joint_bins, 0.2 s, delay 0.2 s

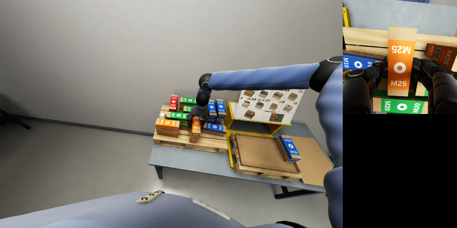R joints 89 26 -111 105 -70 -6 74, 692 -64 257, 0 0 -100, -7 100 0, 55, tips 0 -39 177, 15 38 178, -15 38 178. Torso joints 903. Base. Camera 134 10 994, 63 13 -77, 20 -98 0

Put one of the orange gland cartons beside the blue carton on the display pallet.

133 130 131 132 123 132 131 62 128 129 128 128 127 128 128 127 128 128 128 128 128
